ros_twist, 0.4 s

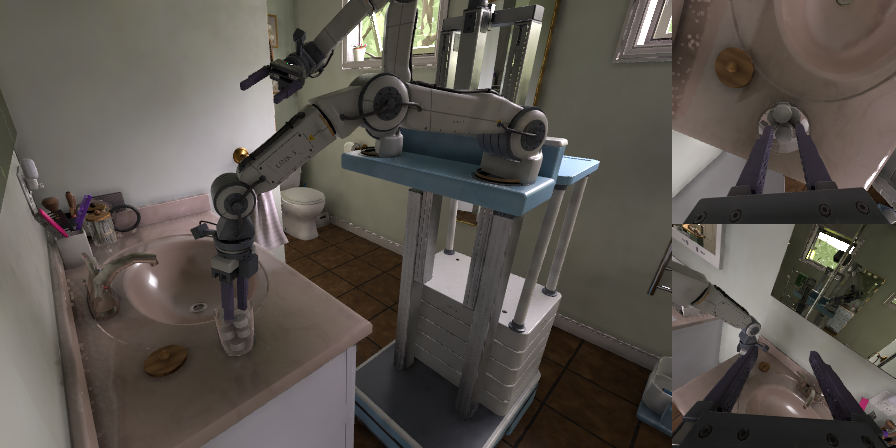R 640 -225 1363, 87 38 -32, 48 -82 31, 75. L 838 -47 966, 6 -10 -99, -87 -49 0, 32. Camera 1033 484 1382, -60 -69 -40, -76 65 0

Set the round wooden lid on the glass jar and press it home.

right_twist: {linear: {x: 0.152, y: 0.024, z: -0.159}, angular: {x: 0.03, y: 0.49, z: -0.02}}
right_gripper: {position: 0.068}
left_twist: {linear: {x: -0.022, y: 0.075, z: 0.093}, angular: {x: -0.09, y: -0.06, z: 0.02}}
left_gripper: {position: 0.032}
